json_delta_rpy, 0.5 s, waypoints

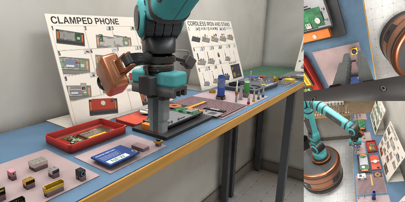R 448 -419 48, 0 -1 -100, -98 20 0, 13. Camera 179 99 248, 47 -85 -24, -88 -48 -1

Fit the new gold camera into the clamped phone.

{"arm": {"position": {"x": 0.6, "y": 0.4, "z": -23.2}, "rotation": {"roll": 0.1, "pitch": 0.1, "yaw": -1.3}}}
